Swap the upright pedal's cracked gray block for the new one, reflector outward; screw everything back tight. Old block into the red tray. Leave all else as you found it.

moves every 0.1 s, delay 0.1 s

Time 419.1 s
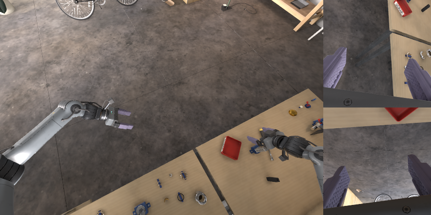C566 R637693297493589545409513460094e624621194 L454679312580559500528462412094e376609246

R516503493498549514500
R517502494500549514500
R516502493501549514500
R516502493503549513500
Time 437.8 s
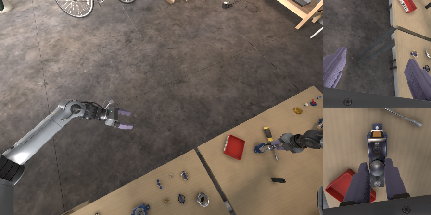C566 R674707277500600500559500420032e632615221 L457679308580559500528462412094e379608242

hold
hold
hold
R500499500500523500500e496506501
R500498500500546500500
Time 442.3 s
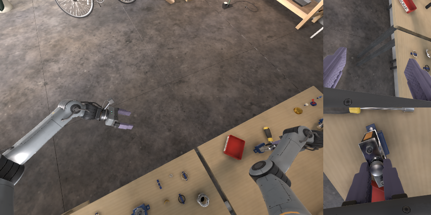C566 R674707277500600500528500404022e599636240 L457679308580559500528462412094e379608242

hold
R500500500500477500500
R500500500500454500500
R500500500500447500500
R500500500500446500500
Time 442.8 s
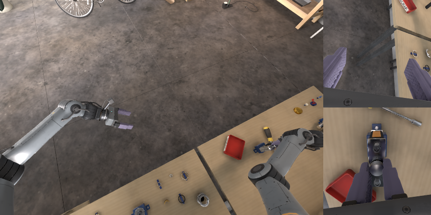C566 R674707277500600500567500425022e598638237 L457679308580559500528462412094e379608242

R500500501500446500500
R500500501500446500500
R500500501501446500500
R500500501501446500500
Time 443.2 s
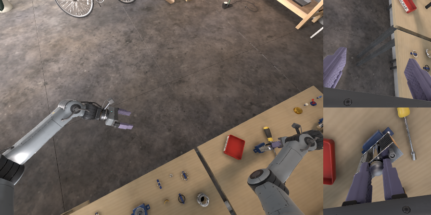C566 R674707277500600500600500499022e598640232 L457679308580559500528462412094e379608242

R500500501500447500500
R500500500500447500500
R500500500500447500500
R499500501500447500500
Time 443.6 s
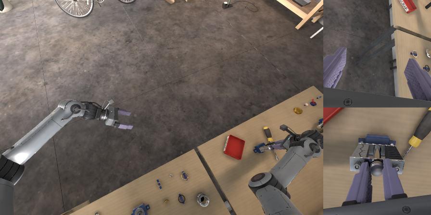C566 R674707277500600500568500573022e598640229 L457679308580559500528462412094e379608242

R499500501500446500500
R499500501500446500500e513495495
R499500500500447500500
R500500500500447500500
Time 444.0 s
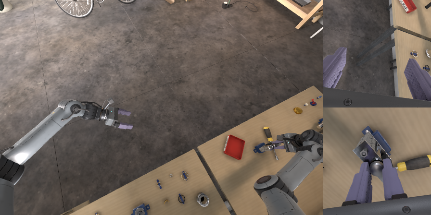C566 R674706277500600500492500600022e602639227 L457679308580559500528462412094e379608242

R500500501500446500500
R499500501500446500500
R499500501500446499500
R499500501500447500500
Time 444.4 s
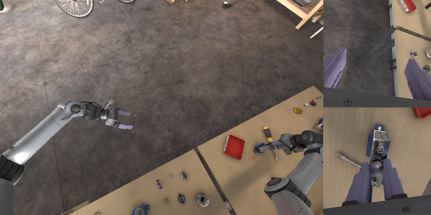C566 R674706277500600500421500561022e609635225 L457678308581559500528462412094e378608242

R499500501500447500500
R499500501500447500500
R499500501500447500500
R499500501500446500500
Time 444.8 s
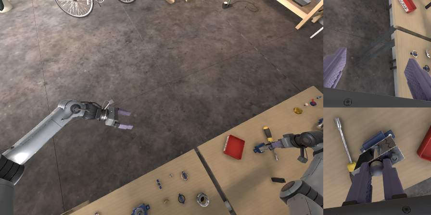C566 R674706277500600500401500484022e618629223 L457679308581559500528462412094e378608242

R499500501500446500500
R499500501501447500500
R499499501501447500500
R499499501500446500500
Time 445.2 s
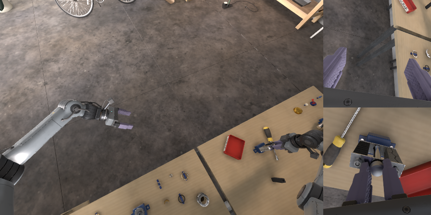C566 R674706277500600500446500416022e625623222 L457679308581559500528462412094e378608242

R499498501500446500500e508490499
R500497501500447500500
R500498501501447500500
R500498501501450500500
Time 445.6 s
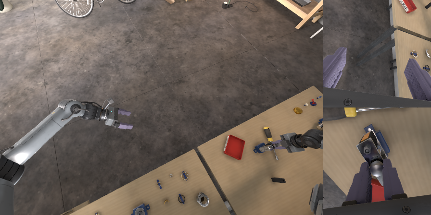C566 R674706277500600499525499403022e629618222 L457679308580559500528462412094e379608242

R500499500500469500500
hold
hold
hold
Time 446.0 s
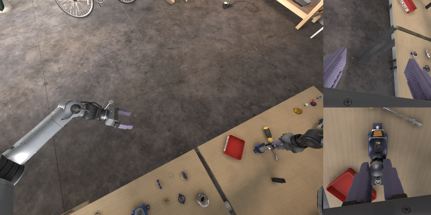C566 R674706277500600500559500419022e632615221 L457679308580559500528462412094e379608242

R500494497500513500500
R498490492500527500500e497507488
R496492483500538500500e493513479
R493497473500546500500e491516473
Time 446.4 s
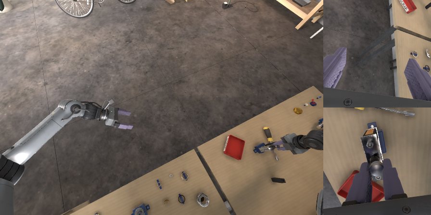C566 R674703275500600500535500406022e631616219 L457679308580559500528462412094e379608242

R492501465500550500500e491514466
R491504460500551500500e495505459
R490506457500551500500e501495455
R490508457500551501500e503489455
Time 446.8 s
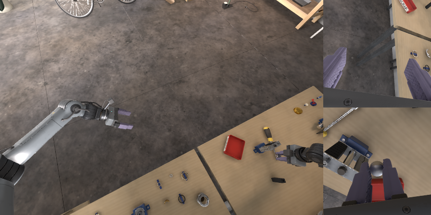C566 R670703259501600500460501408022e628622203 L457679308580559500528462412094e379608242

R490511459500551501500e502487459
R490514461500552500500e499487463
R490519462500551500500e488500468
R490522463500551501500
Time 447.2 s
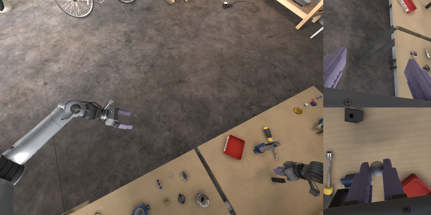C566 R666709241501600500407501463022e628616184 L457678308580559500528462412094e379608242

R491527466500551501500
R493531470500551500500
R494534476500551499500
R496536482500550499500
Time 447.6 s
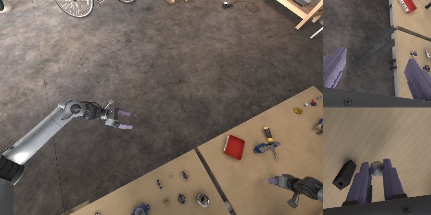C566 R662721226500600500409500541022e617624175 L457678308580559500528462412094e379608242

R498535490500550500500
R498532495500547500500
R499527499499529500500
R500521500499510499515
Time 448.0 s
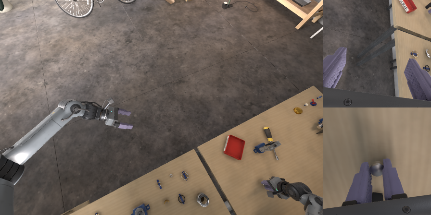C566 R661737222499600500458500591022e607634179 L457678308580559500528462412094e379608242

R502511500500501499500
hold
hold
hold
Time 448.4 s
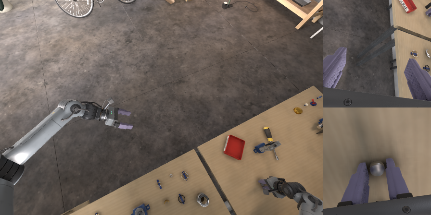C566 R661741222500600500461500592036e606635182 L457678308580559500528462412094e379608242

hold
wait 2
R500485501500510500484
R500470502500523500500
R501463505500536500500
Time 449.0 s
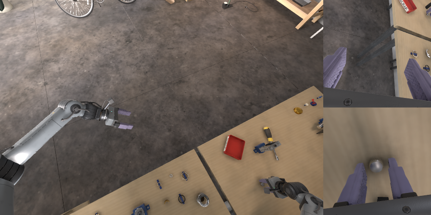C566 R661736222500600500471500596037e605635181 L457678308580559500528462412094e379608242

R501462510500547500500
R501462515500551501500
R502464520500552501500e481519546
R505469525500551500500e477519563
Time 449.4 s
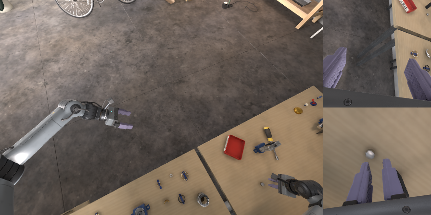C566 R662719227500600500540499592021e596642186 L457678308580559500528462412094e379608242

R504474529499551500500e473515566
R501477532499551501500e479507552
R502479535500552501500
R505482537499552500500
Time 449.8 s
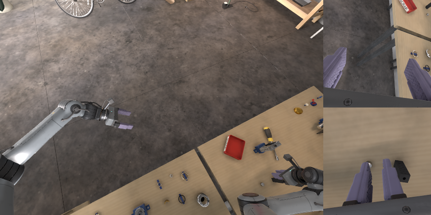C566 R663708240500600500593500536021e586648212 L457678308580559500528462412094e379608241

R506486539499552500500e495500510
R506489540500552500500e498500506
R504492539500551499500e504498505
R504495536500551499500e510496507
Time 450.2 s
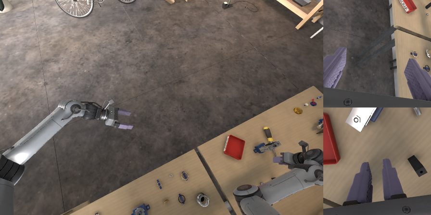C566 R665702258499600500591501458021e584648218 L457679308580559500528462412094e379608242

R505498532500552499500e514494512
R504500526500552500500e516493516
R503502522500553500500e517490522
R502506514500544499500e513489524
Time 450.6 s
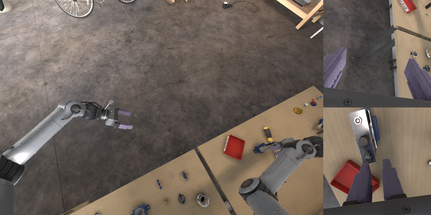C566 R667701271499600500534501406021e590645224 L457679308580559500528462412094e379608242

R501509507499532499500e508490523
R499507502499518500500e504494514
hold
hold
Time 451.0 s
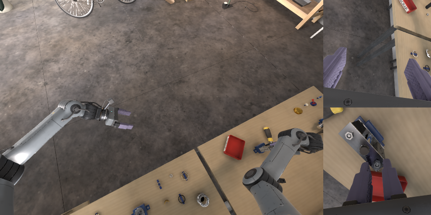C566 R667704274500600500493500400021e594641233 L457679308580559500528462412094e379608242

hold
R500507500500500500500
R500513500500500500480e498496513
R500510500e499496511
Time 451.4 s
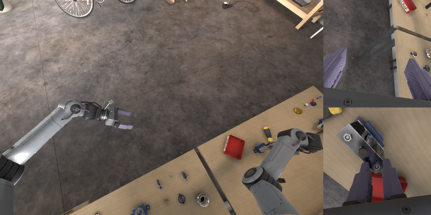C566 R667706274500600500493500400021e594641234 L457679308580559500528462412094e379608242

hold
hold
R500500500
hold
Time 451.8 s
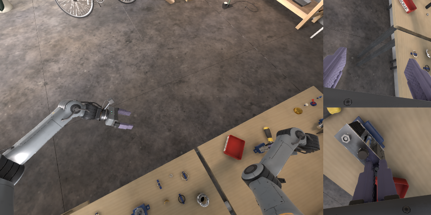C566 R667708274500600500494500400009e593640237 L457679308580559500528462412094e379608242

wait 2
R500501499500477500500e500500500
R500501500500454500500
R500502500500446500500
R500502500500445500500
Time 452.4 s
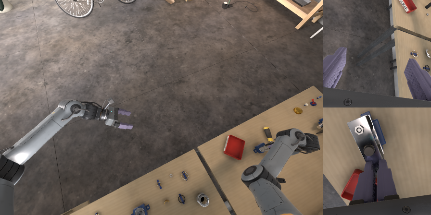C566 R667708274500600500537500407009e593641235 L457679308580559500528462412094e379608242

R500502500500445500500
R500501500500445500500
R500501500500445500500
R500501500500446500500
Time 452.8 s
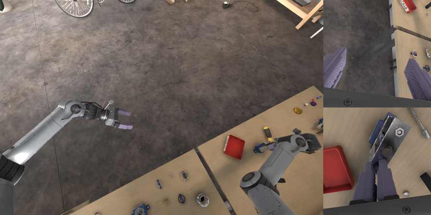C566 R667708274500600500594500466009e592643230 L457679308580559500528462412094e379608242

R500501500500446500500
R500501500500445500500
R500501501500445500500
R500501501500445500500
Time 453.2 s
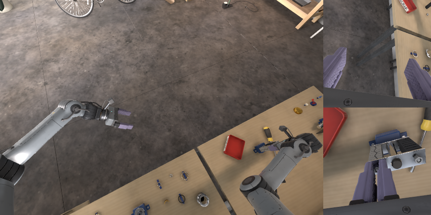C566 R667708274500600500588500547009e591644226 L457679308580559500528462412094e379608242

R499501500500445500500
R499501500500446500500
R499501500500446500500
R499501500500446500500
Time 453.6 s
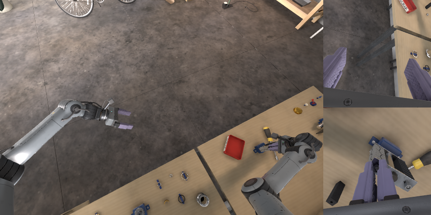C566 R667708274500600500524500597009e592644224 L457679308580559500528462412094e379608242

R499501500500446500500e513495497
R499501500500446500500
R499501500500446500500
R499501500499447500500
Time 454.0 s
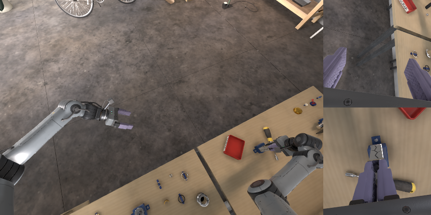C566 R667708274500600500444500583009e597643223 L457679308581559500528462412094e379608242

R499501500499447500500
R499501500500446500500
R499501500500446500500
R499501500500446500500
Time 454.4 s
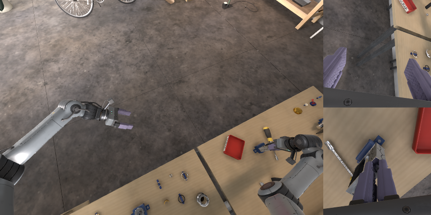C566 R667708274500600500401500514009e604639222 L457679308581559500528462412094e379608242

R499500500500446500500
R500500500500446500500
R500500500500447500500
R500500500500447500500
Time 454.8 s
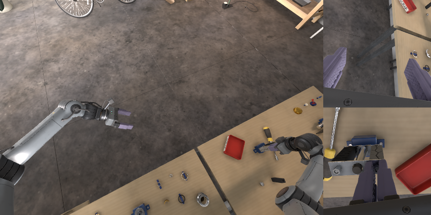C566 R667708274500600500423500436009e615633219 L457679308580559500528462412094e379608242

R500500500500446500500
R500500500500446500500
R500500500500446500500
R500500500500446500500
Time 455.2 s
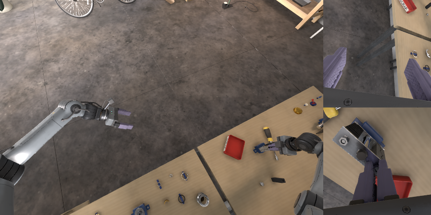C566 R667708274500600500496500400009e623626216 L457679308580559500528462412094e379608242

R500500500501446499500e511490496
R500500501501446500500
R500500501500446500500
R500500501500446500500e509489498
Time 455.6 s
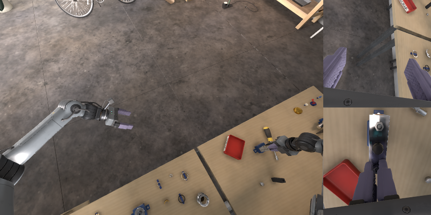C566 R667708274500600500571500430009e628621214 L457679308580559500528462412094e379608242

R500500501501446500500
R500500501501446500500
R500500501501446500500
R499499502500446500500
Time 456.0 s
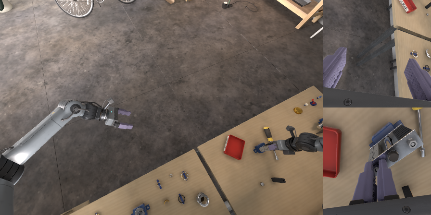C566 R667708274500600500600500506009e633615214 L457678308580559500528462412094e378608242

R499499502500446499500e516472505
R499499502501450500510e518465507
R499499501500469501507
R499499501500490500500
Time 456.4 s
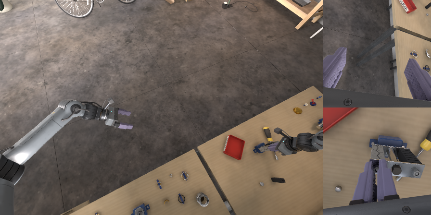C566 R667708274500600500568500573009e639604216 L457679308581559500528462412094e379608242

hold
R501500499
hold
hold
hold
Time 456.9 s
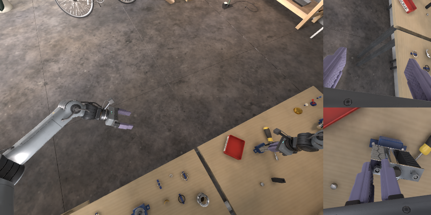C566 R667708274500600500566500575016e640602216 L457679308580559500528462412094e379608242

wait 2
R500500500500523500500
R500500500500545500500
R500500500500552500500
R500500500500553500500
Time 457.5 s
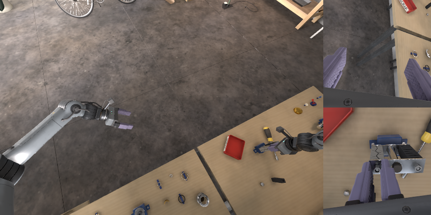C566 R667708274500600500587500549016e639604215 L457679308580559500528462412094e379608242

R500500500500553500500
R500501499500553500500
R500500500500554500500e492515498
R500500500500553500500
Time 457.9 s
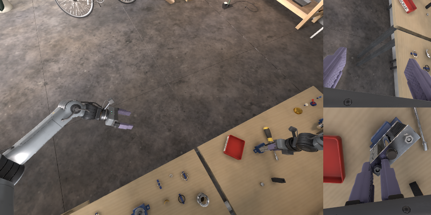C566 R667708274500600500595500470016e637609214 L457679308580559500528462412094e379608242

R500500500500553500500
R500500500500553500500
R500500501500553500500
R500500500500553500500e489515502
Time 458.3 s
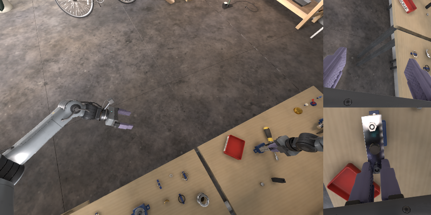C566 R667708274500600500543500410016e633614213 L457679308580559500528462412094e379608242

R500500500500553500500
R499501500500553500500
R500500500500553500500
R500500500500553501500
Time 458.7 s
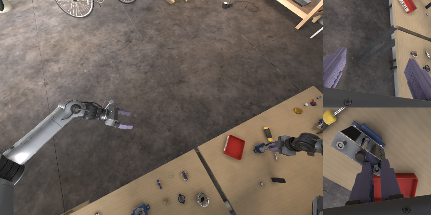C566 R667708274500600500463500407016e629620214 L457679308580559500528462412094e379608242

R500501500499553501500e488513505
R500501500499553500500
R499500501500553500500
R500499500500553500500
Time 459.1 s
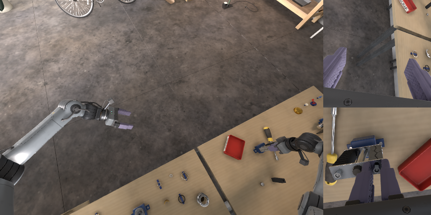C566 R667708274500600500407500463016e624626215 L457678308580559500528462412094e379608242

R500500500500553500500e484513506
R500500500500553500500
R500501500499553500500
R501500500499553500500
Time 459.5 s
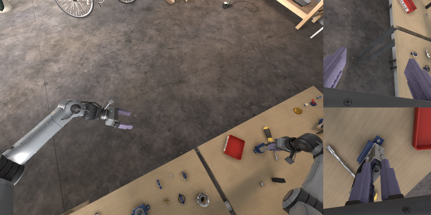C566 R667708274500600501410499543016e617631217 L457679308580559500528462412094e379608242

R500500501500553500500
R499501500500553500500
R500500500500552500500
R500500500499552499500
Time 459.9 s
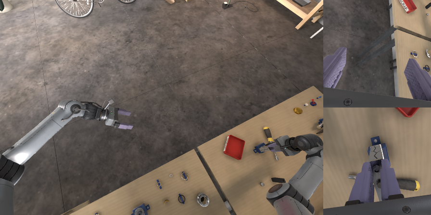C566 R667708274499600500471500596016e609637221 L457679308580559500528462412094e379608242

R500500500499553499500
R500500500500553500500
R501500500500552500500
R501500500500552499500
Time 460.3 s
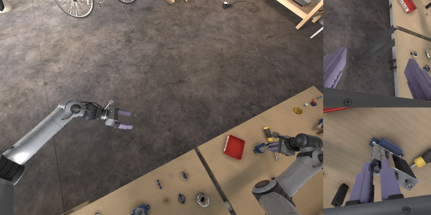C566 R667708274499600500550500587016e599641223 L457679308580559500528462412094e379608242

R500500500500553499500
R500500500500553500500
R500500501500552500500
R500500500499552499500
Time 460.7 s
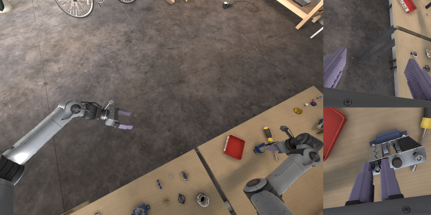C566 R667708274499600500597501523016e594644224 L457679308580559500528462412094e379608242

R500500499499553500500
R501500500500553500500
R501500501500553499500e498498509
R500500500499552500500e502496515
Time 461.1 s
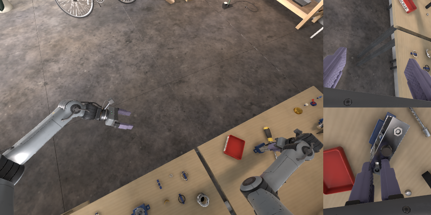C566 R667708274500600501583501445016e591644226 L457679308580559500528462412094e379608242

R499500500499552500500e506492522
R501499500499553499500e508487529
R501499500499553500500e509482537
R500500500499553500500
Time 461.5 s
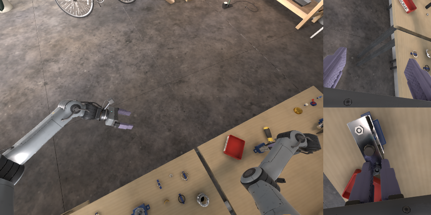C566 R667708274500600501516501401016e593641235 L457679308580559500528462412094e379608242

R500500499499553500500e505482532
R500500499499549500500e504479532
R500500500499529501500
R500500500499509500500
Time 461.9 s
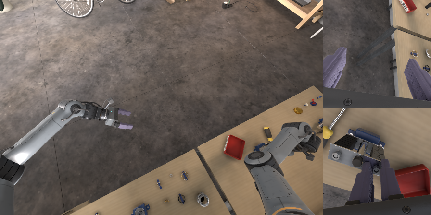C566 R667707274500600500441501420016e595632250 L457678308580559500528462412094e379608242

hold
R499500500500500500484
R500500501
hold
